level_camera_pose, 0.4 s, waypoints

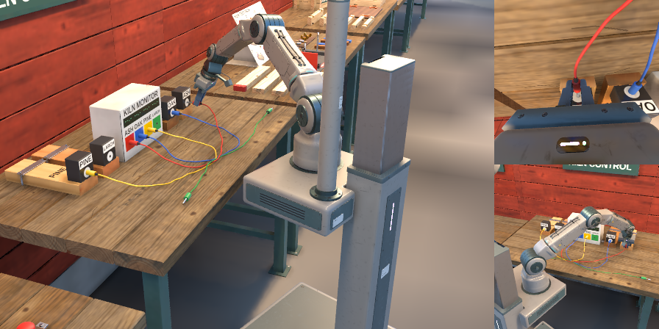R -197 787 2216, -39 91 15, -36 0 -93, 14. Base. Camera 856, 0 43 90, 100 0 0
R451697804461591515464500407014 B500500500

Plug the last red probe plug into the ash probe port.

R445697806461591515464500407000
